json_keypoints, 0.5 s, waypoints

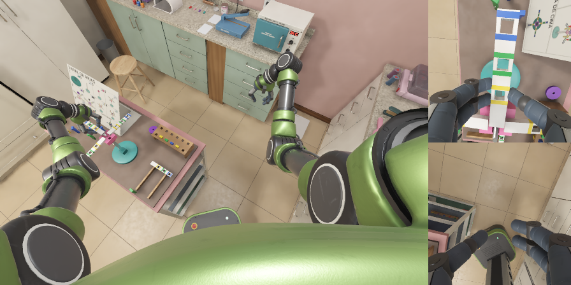R 616 -364 308, 0 -5 -100, -38 -92 4, 30, tips 0 -24 145, 12 23 147, -12 23 147. L 671 469 247, -3 3 -100, 71 -70 -4, 16, tips 0 17 144, 12 -16 146, -12 -16 146. Base. Camera 97 -13 1020, 43 -10 -90, -22 -98 0
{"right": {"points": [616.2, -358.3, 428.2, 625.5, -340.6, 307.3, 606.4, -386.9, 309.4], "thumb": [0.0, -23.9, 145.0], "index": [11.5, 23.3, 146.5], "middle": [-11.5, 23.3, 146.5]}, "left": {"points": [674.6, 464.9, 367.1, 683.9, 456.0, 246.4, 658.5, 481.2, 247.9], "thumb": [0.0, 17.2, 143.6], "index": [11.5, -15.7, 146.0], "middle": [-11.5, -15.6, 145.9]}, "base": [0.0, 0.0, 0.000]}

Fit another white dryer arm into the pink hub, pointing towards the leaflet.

{"right": {"points": [616.1, -358.3, 428.2, 625.5, -340.7, 307.2, 606.3, -387.1, 309.4], "index": [11.5, 23.0, 146.4], "middle": [-11.5, 22.9, 146.4]}, "left": {"points": [674.5, 464.7, 354.0, 678.6, 461.0, 233.7, 663.7, 475.8, 234.5], "thumb": [0.0, -2.7, 135.6], "index": [11.5, 4.8, 136.5], "middle": [-11.5, 4.3, 137.0]}, "base": [0.1, -0.1, 0.000]}
